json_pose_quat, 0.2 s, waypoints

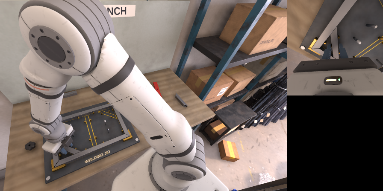R 417 270 27, 0 -1 -100, 53 -85 0, 26. Base. Camera 57 222 671, 46 -51 -73, -65 -76 12
{"arm": {"position": [0.417, 0.270, 0.027], "rotation": [0.003, 0.961, 0.276, -0.002], "gripper": 0.026}, "base": [0.000, 0.000, 0.000]}

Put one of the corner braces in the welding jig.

{"arm": {"position": [0.417, 0.270, 0.026], "gripper": 0.030}}
